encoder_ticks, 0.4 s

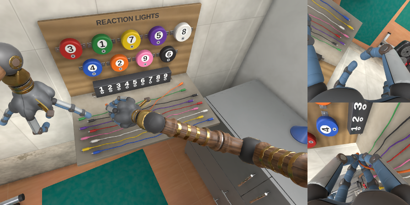R joints 25 36 -79 106 -1 -57 -94, 747 160 121, 78 46 -43, -62 45 -64, 1, tips 0 -10 179, 11 0 180, 0 11 179, -11 0 179. L joints 66 89 -86 103 90 -93 25, 658 397 234, 1 -1 -100, -98 21 -1, 20, tips 0 19 163, 146 0 157, 0 -20 163, -146 0 157. Torso joints 393. Base. Camera 169 184 821, 60 -24 -77, -33 -94 4
2328,2461,1147,3256,2032,1400,976,1,0,-10,179,11,0,180,0,11,179,-11,0,179,2796,3056,1068,3223,3075,991,2336,20,0,19,163,146,0,157,0,-20,163,-146,0,157,393,0,0,2048

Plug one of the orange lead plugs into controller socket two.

2218,2393,1219,3164,1764,1345,1157,0,0,-1,174,-4,0,172,0,-3,171,3,0,172,2810,3058,1066,3234,3071,984,2352,19,0,19,163,145,0,158,0,-20,163,-146,0,157,393,0,0,2048
